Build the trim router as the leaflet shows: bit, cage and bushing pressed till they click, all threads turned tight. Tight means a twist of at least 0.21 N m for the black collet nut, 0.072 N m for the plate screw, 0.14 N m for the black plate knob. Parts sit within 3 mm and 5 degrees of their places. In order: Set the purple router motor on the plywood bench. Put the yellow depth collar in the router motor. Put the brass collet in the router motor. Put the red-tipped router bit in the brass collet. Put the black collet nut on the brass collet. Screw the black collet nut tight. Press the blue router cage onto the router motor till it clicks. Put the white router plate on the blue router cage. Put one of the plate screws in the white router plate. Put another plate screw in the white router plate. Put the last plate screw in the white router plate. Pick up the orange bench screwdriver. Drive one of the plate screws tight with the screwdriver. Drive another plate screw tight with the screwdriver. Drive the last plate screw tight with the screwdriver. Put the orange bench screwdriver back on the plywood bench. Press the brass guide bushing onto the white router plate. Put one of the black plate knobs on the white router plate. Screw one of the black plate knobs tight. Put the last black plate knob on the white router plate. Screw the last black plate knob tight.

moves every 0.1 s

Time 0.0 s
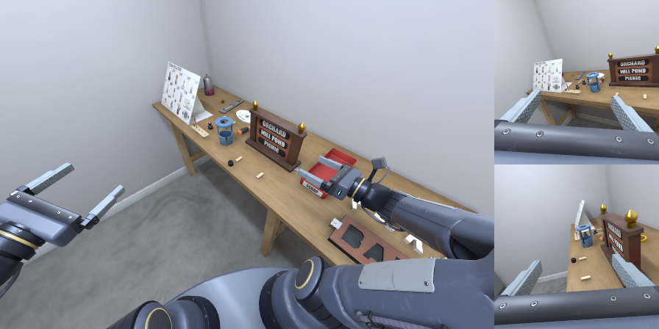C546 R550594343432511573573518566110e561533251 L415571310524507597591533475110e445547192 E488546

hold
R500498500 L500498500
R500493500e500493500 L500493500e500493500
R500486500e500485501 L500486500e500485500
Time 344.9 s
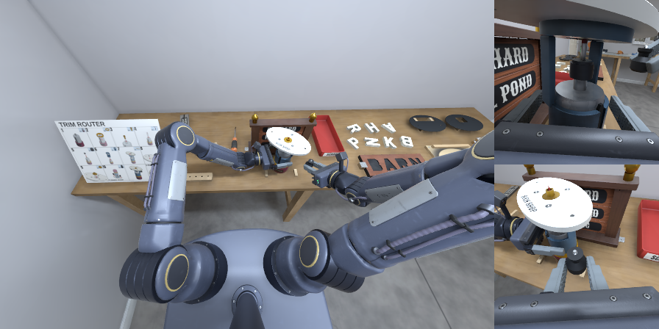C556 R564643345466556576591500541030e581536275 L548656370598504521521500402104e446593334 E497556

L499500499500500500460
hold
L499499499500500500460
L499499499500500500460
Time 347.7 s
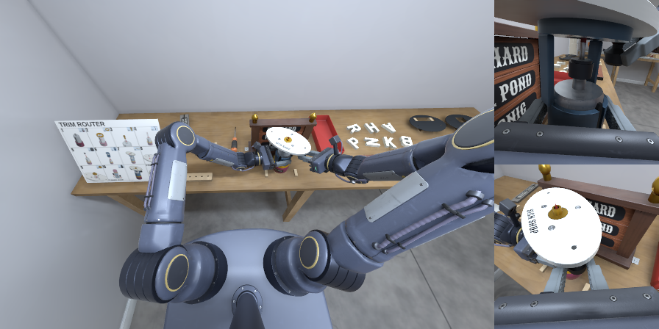C556 R558640357449556565579500561030e581538282 L548656370598504521521500402077e446593334 E497556

R499497498501482500500
R499497498501482500500
R499498498501483500500
R500498498501482500500
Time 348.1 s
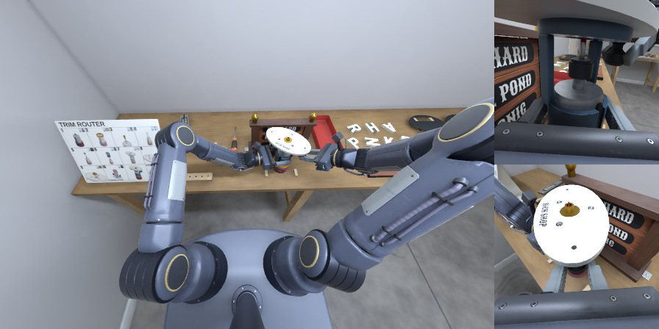C556 R558640357434556550561500580030e583541288 L548656369598504521521500402077e446593334 E497556

R500498498501482500500
R499497499500483500500
R499497499500482500500
R500498498501482500500
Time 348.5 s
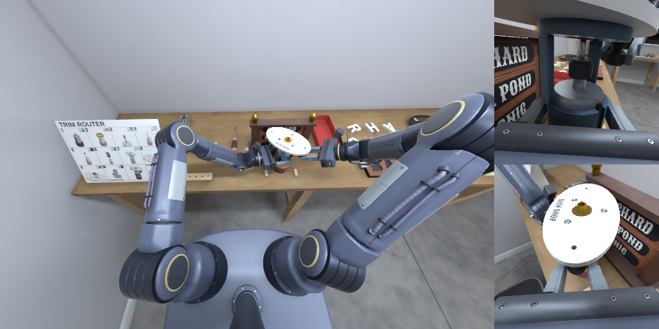C556 R558640357423556531537500593030e584545295 L548656369598504521521500402077e446593334 E497556

R500498498501483500500
R500498498501483500500
R500498499500483500500
R500498499500489500500
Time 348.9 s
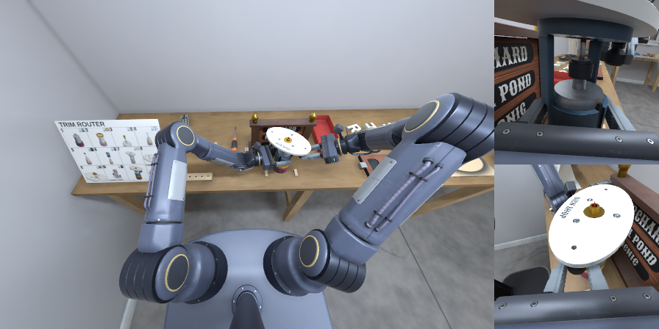C556 R558640357418556511513500599030e584549302 L548656369598504521521500402077e446593334 E497556

hold
hold
R500500499
R500503499
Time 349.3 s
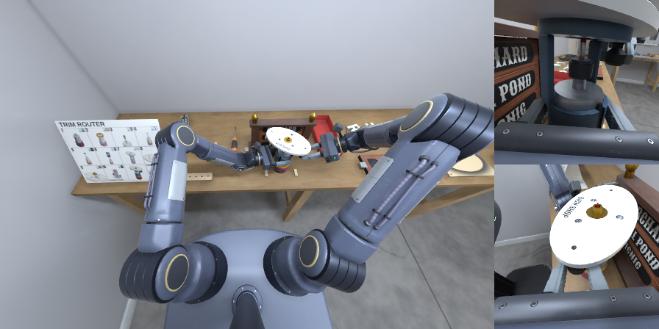C556 R558640357417556508509500600030e584550303 L548656369598504521521500402077e446593334 E497556

hold
hold
R500502499
R500500499500500499510
R500500499500500499508
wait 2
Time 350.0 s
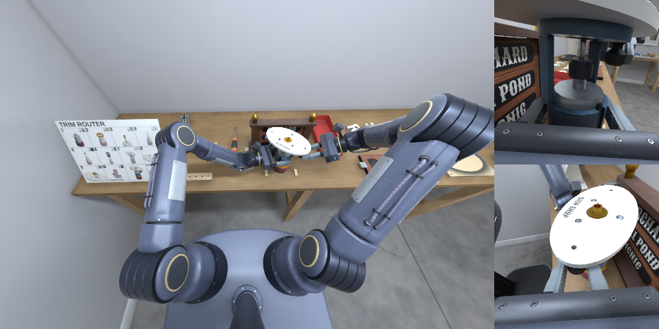C556 R558640357417555508509500600030e584550303 L548656370598504521521500402077e447593335 E497556

hold
hold
R498499499501501500500
R498500499502507504500
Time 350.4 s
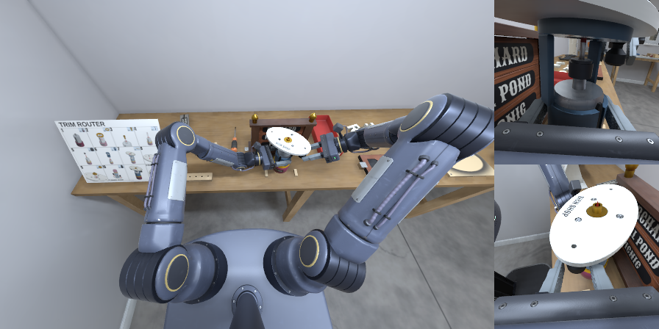C556 R558641357417556508510500600038e584550303 L548656369598504521521500402077e446593334 E497556

R498501500503513508500
R498501500504518511500
R498501500505519512500
R498501499505519513500
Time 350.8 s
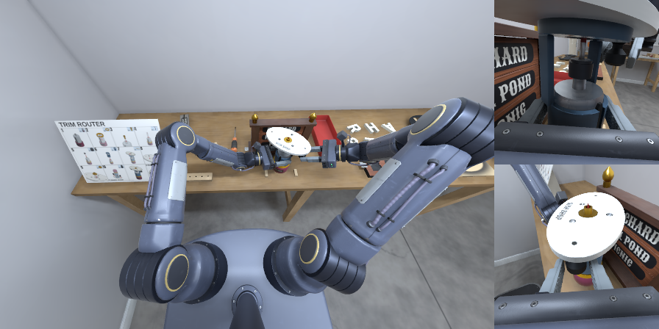C556 R557641357415543530532497595038e589550300 L548656370598504520520500402077e446593335 E497556

R499501500505519513500
R499501499504518512500
R499501499503515510500
R497500496502510506500
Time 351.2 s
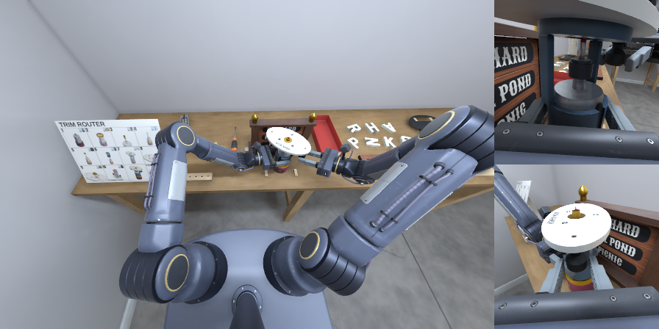C556 R557642358420526554556500583038e594553299 L548656370598504520520500402077e446593335 E497556

R494499496
R483499505
R474499515
R480499517
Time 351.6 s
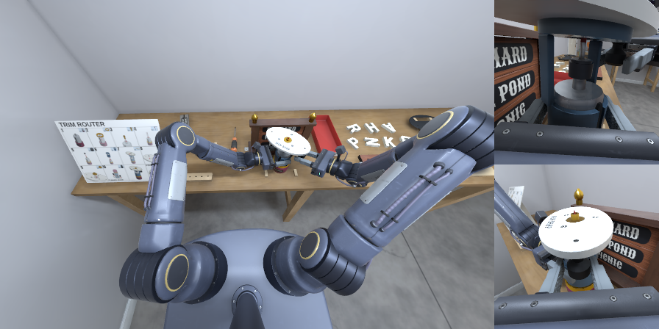C556 R552642360422524557559500581038e593554301 L548656369598504520520500402077e446593335 E497556

R497499512
R516499498
R524499486 L499501499501500500500
R516499481
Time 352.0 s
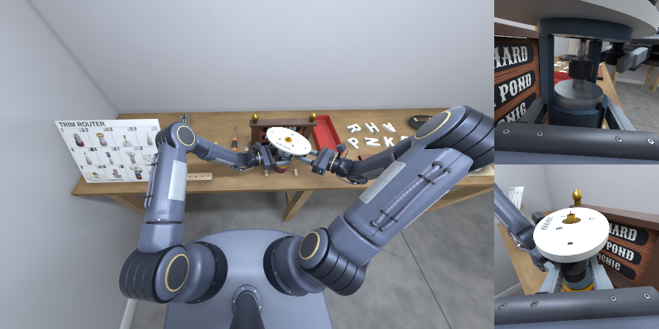C556 R556642360421524557559500581038e594554300 L548656370598504521521500402077e447593335 E497556

R500500486
R482499500
R473499514
R480499517
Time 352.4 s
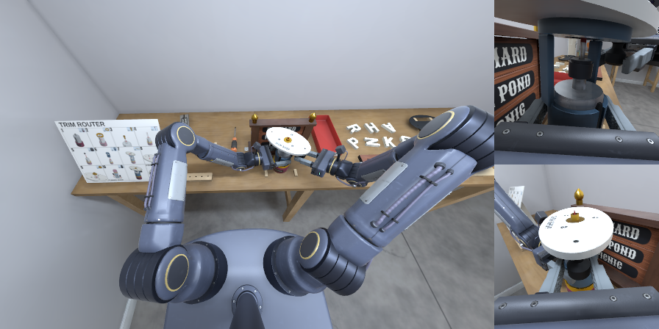C556 R552642360422524557559500581038e593554300 L548656369598503520520500402077e446593335 E497556

R497499512
R515499498
R524500486
R516500482
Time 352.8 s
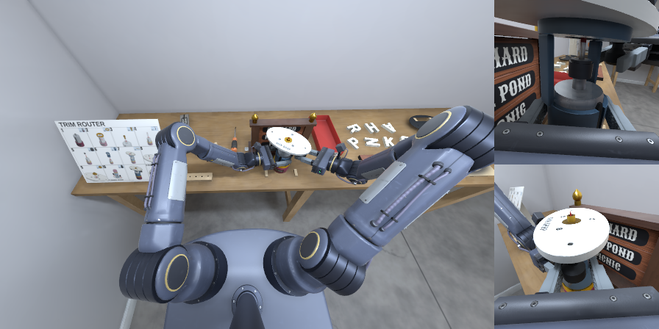C556 R556642360421524557558500581038e594554300 L548656369598503521521500402077e447593335 E497556

R501499486
R482499500
R473499513
R480499517
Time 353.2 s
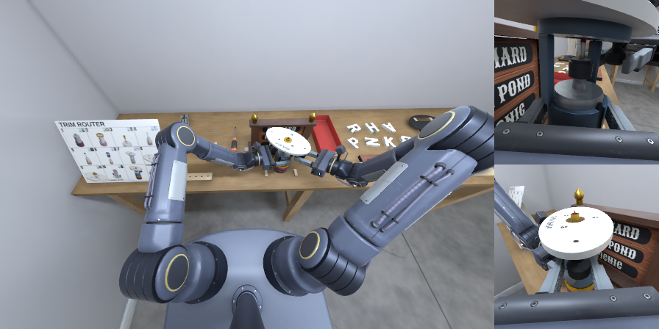C556 R552642360422524557559500581038e593554300 L548656369598503520520500402077e446593335 E497556

R497499512
R515499498
R523499486
R516499482
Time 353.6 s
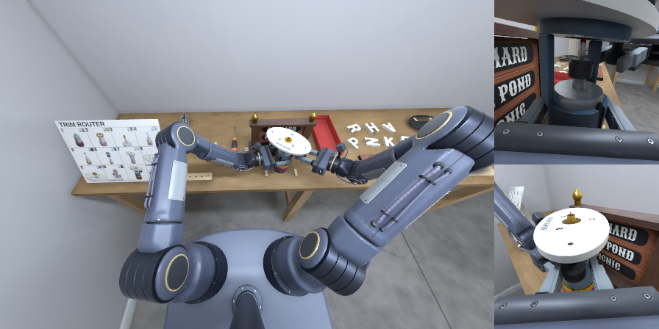C556 R556642360421524557558500581038e594554300 L548656369598503521521500402077e447593335 E497556

R500499486
R482499500
R473499514
R480499517
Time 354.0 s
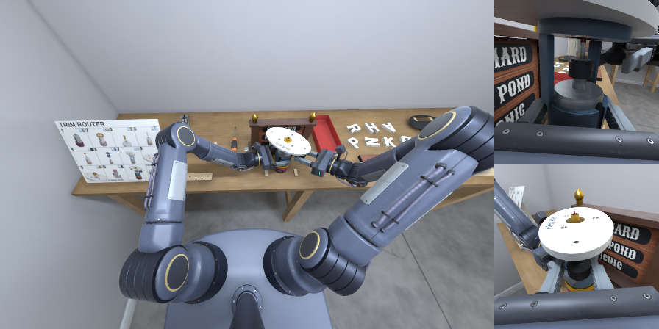C556 R552642360422524557559500581038e593554300 L548656369598503520520500402077e446593335 E497556

R498499511
R515499498
R523500486
R516499482
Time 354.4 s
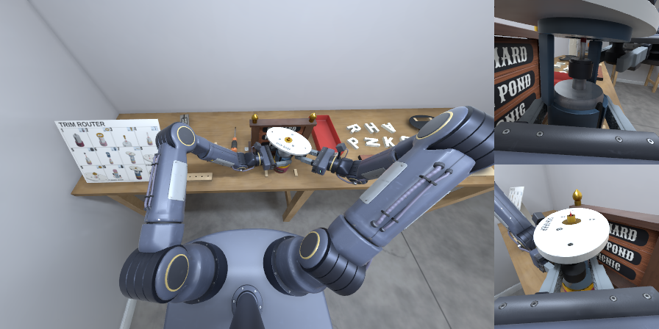C556 R556642360421524557558500581038e594554300 L548656369598503521521500402077e447593335 E497556

R500499486
R481499500
R473499514
R481499516 L497501501
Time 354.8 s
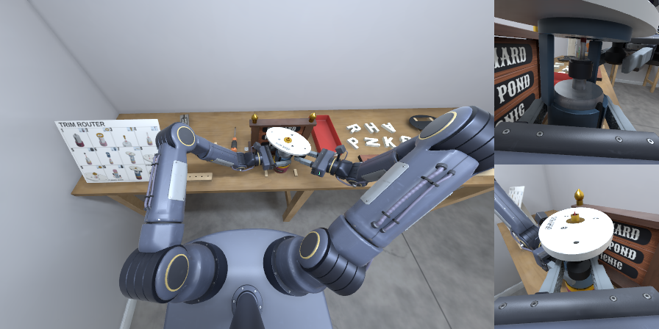C556 R552642360422524557559500581038e593554300 L548656369598503520520500402077e446593335 E497556

R497499511
R515499498
R523500487
R515499482
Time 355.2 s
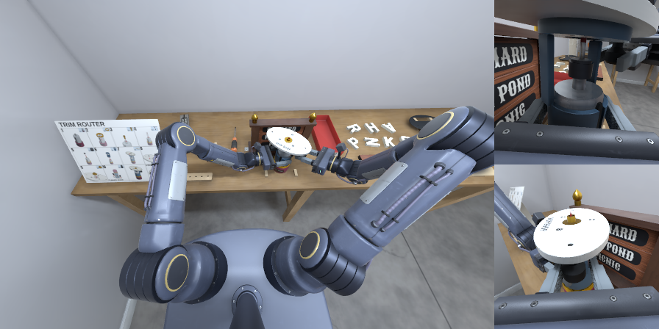C556 R556642360421524556558500581038e594554300 L548656369598503521521500402077e446593335 E497556

R500499486
R482499500
R473499514
R480499517
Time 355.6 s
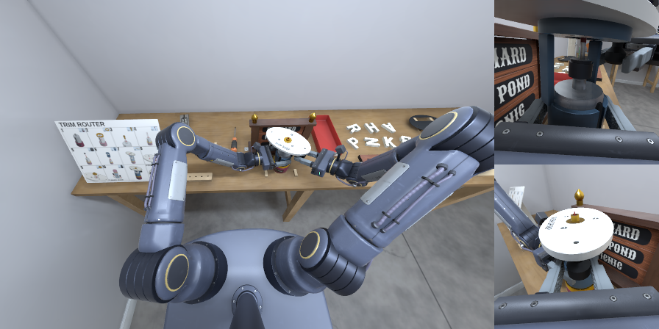C556 R552642360422524557559500581038e593554300 L548656369598502520520500402077e446594335 E497556

R497499511
R515500498
R524500486
R515499482
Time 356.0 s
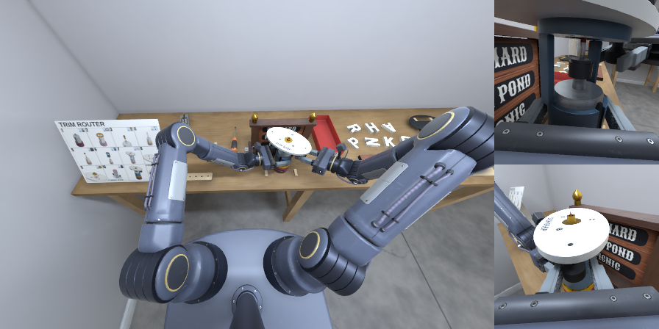C556 R556642360421524557558500581038e594554299 L548656369598503521521500402077e446593335 E497556

R499499487
R481499501
R472499512
R476499511
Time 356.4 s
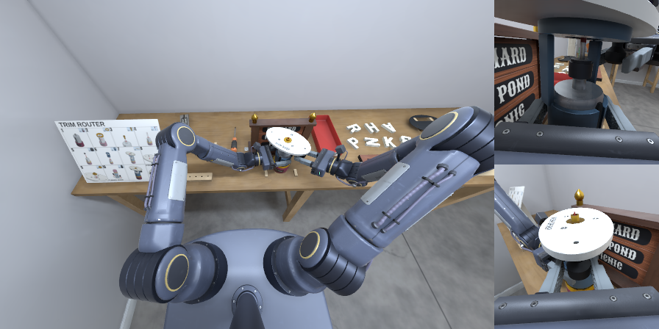C556 R552642360422524557559500581038e593553300 L548656369598502519519500402077e446594335 E497556

hold
hold
hold
R499499504
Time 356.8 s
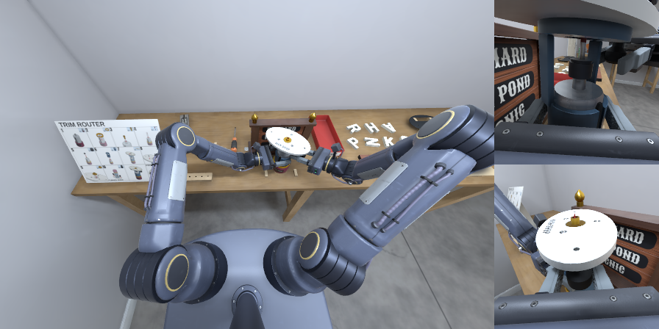C556 R550641361422524557559500581038e593554300 L548656369598502520520500402077e446594335 E497556

R504499507
R516500499
R523500486
R516499481
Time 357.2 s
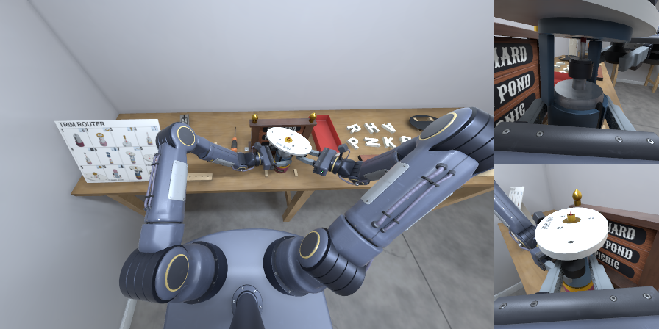C556 R557642359421524557559500581038e594554299 L548656369598503521521500402077e446593335 E497556

R500499486
R481499501
R472499514
R481499516
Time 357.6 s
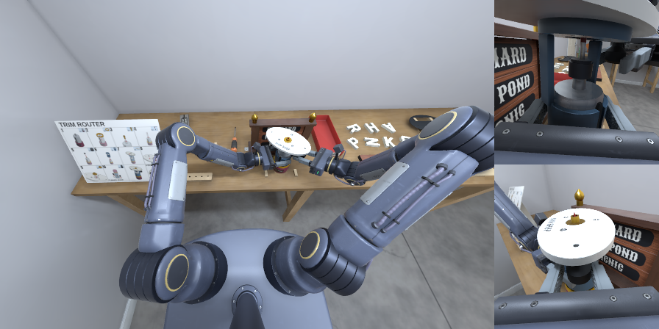C556 R551642361421524557559500581038e593553299 L548656369598502520520500402077e446594335 E497556

R497499511
R515499498
R524499487
R516499481
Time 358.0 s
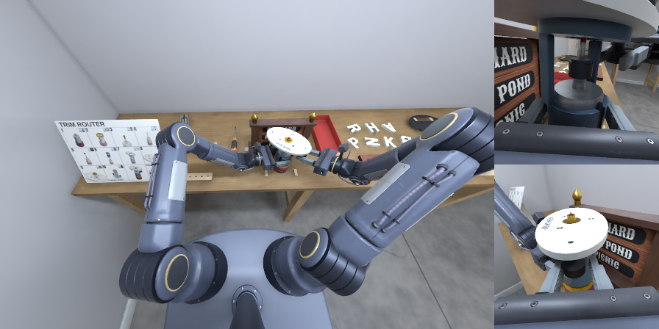C556 R557641359421524557559500581038e595554299 L548656369598503521521500402077e446593335 E497556

R499499486
R481499501
R472499514
R481499516
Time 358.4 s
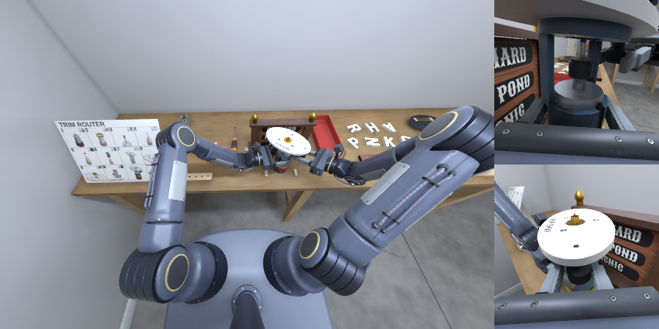C556 R551641361421524557559500581038e594553299 L548656369598502520520500402077e446594335 E497556

R497499511
R515500498
R524500486
R516499481
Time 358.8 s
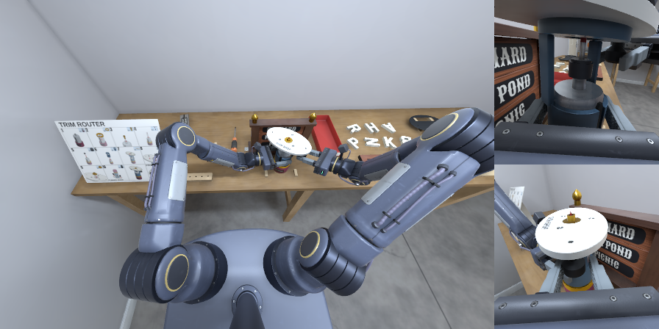C556 R557642359421524557559500581038e595554299 L548656369598503520520500402077e446593335 E497556

R499499487
R481499501
R472499513
R480499516e492503512
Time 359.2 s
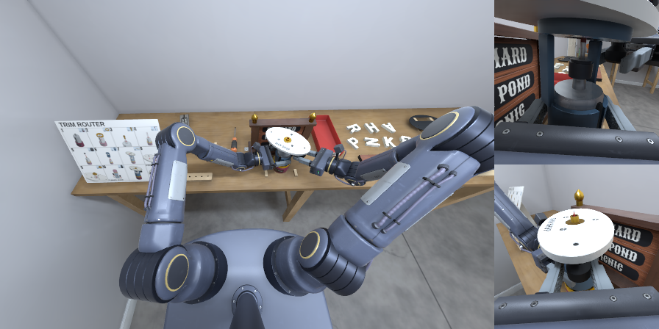C556 R551641361422524557559500581038e594553299 L548656369598502520520499402077e446594335 E497556

R496499512
R515499498
R523499486
R515499481
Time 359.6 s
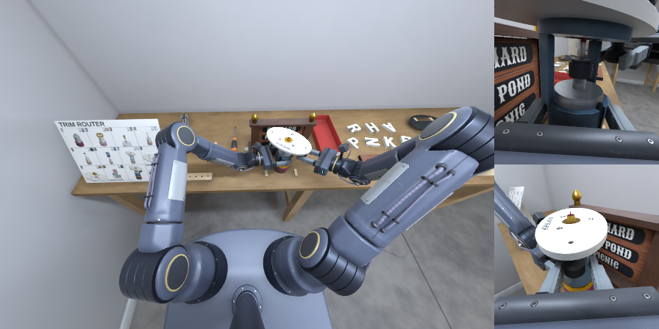C556 R557641359421524557559500581038e594554299 L548656369598504521521500402077e446593335 E497556

R499499486
R481499500
R472499513
R480499517
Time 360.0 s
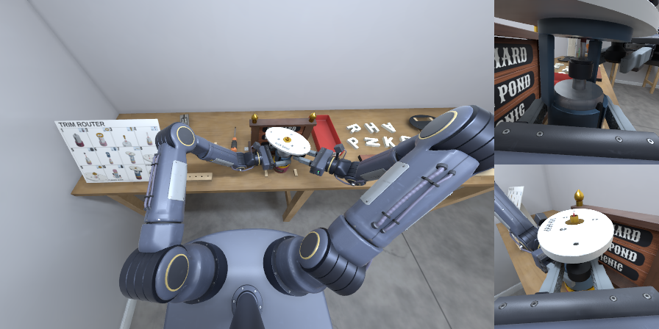C556 R551641361422524557559500581038e593553299 L548656369598502520520499402077e446593335 E497556

R496499512
R515500498
R523500485
R515499481
